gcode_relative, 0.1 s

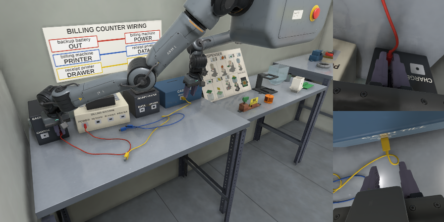R 399 49 91, 30 1 -95, 0 -100 -1, 40. L 450 723 55, 37 0 -93, 0 100 0, 11. Base. Camera -464 738 560, 75 -47 -46, -53 -85 -1

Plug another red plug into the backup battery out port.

T2 G91 G1 X0.0 Y0.0 Z0.0 A0.0 B0.0 C0.0 S40.5
